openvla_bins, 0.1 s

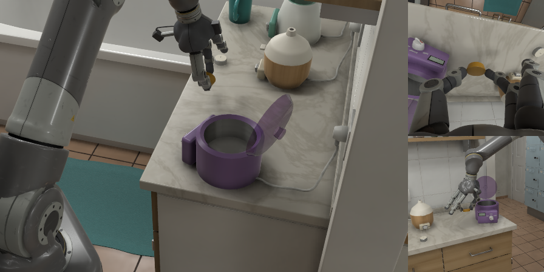R 9 -157 1531, 24 70 67, 14 -71 69, 39, tips 0 -32 176, 30 105 172, 0 30 178, -30 105 172. Camera 1014, 2 -76 -65

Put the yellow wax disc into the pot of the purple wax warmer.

130 135 113 128 133 141 41 128 128 128 128 128 128 128 128 128 128 128 128
